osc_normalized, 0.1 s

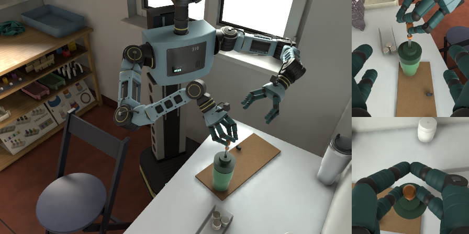R 571 -38 302, 70 32 -65, 41 -91 0, 0, tips 19 -7 130, 19 6 130, -19 14 131, -19 -17 131. L 523 101 349, 24 -84 -49, -96 -27 0, 92, tips 19 54 131, 19 -54 131, -19 -54 131, -19 54 131. Base. Camera 1160 -525 1066, -68 31 -67, 41 91 1

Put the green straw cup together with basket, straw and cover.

[0.000, -0.002, -0.024, 0.000, 0.000, 0.000, 1.00, 0.000, 0.000, 0.000, 0.000, 0.000, 0.000, 0.000, 0.000, 0.000, 0.000, 0.000, 0.000, 0.000, 0.000, 0.000, 0.000, 0.000, 0.000, -0.65, 0.000, 0.000, 0.000, 0.000, 0.000, 0.000, 0.000, 0.000, 0.000, 0.000, 0.000, 0.000, 0.000, 0.000, 0.000]
